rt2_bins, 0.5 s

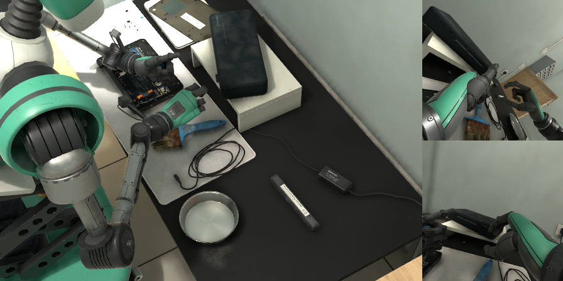R 534 52 146, 57 48 -67, 79 -7 61, 32, tips 15 23 125, 24 70 125, 6 70 125, -10 40 66, -21 39 59. L 507 149 131, -9 -100 4, -100 9 -2, 0, tips 67 -94 80, 23 -42 60, 5 -41 60, -12 -35 48, -29 -44 57. Camera 126 -988 1412, 24 56 -79, 88 -47 -6

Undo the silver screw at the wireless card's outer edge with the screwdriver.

0 128 128 128 128 128 128 171 128 128 128 128 128 128 128 128 128 128 128 128 128 128 128 110 135 129 128 127 57 255 128 128 128 128 128 128 128 128 128 128 128 128 128 128 128
